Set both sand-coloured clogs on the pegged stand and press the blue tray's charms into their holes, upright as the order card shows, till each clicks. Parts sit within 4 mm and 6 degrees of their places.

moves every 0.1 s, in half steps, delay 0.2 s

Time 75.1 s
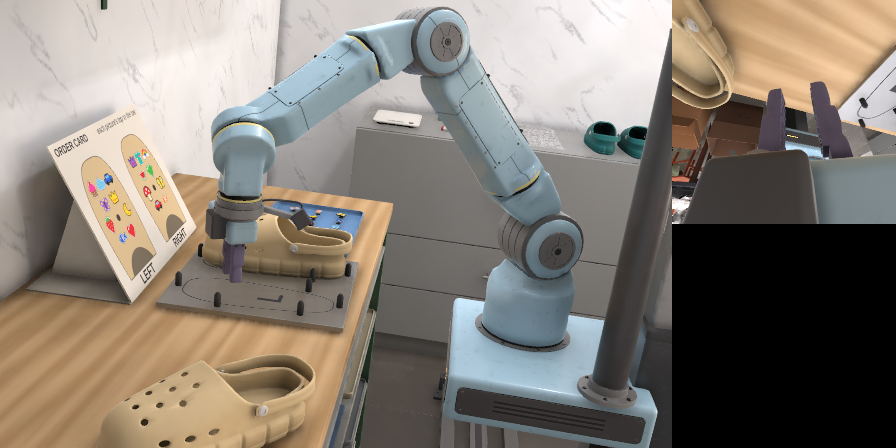C518 R475617523500600500455500589022e538529563

R484486380500480500500
R485488378500482500500
R487488387499484502500
R487490398499486502500
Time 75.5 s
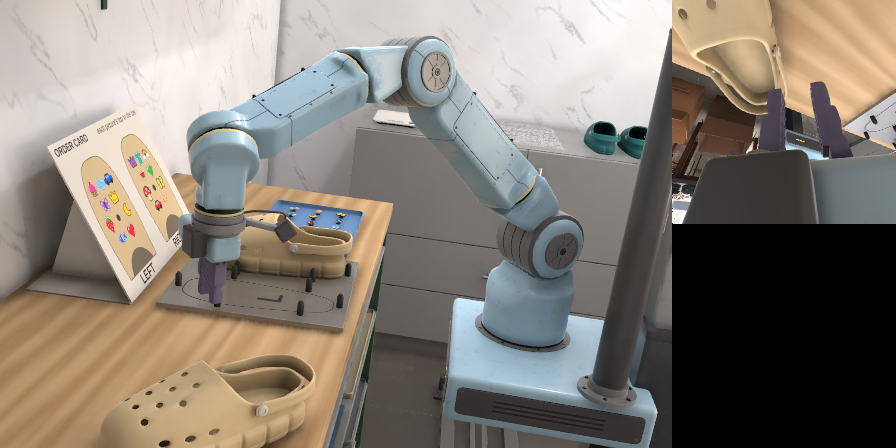C518 R472615500500600500443500582022e533539549

R489490414500492500500
R489492425500496500500
R491496445
R497498475
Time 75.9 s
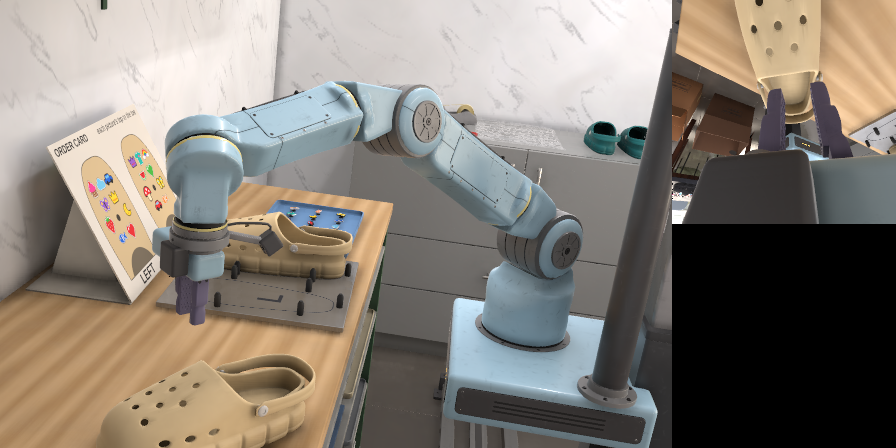C518 R469612475500600501435500576022e529554533

hold
hold
hold
R518518504
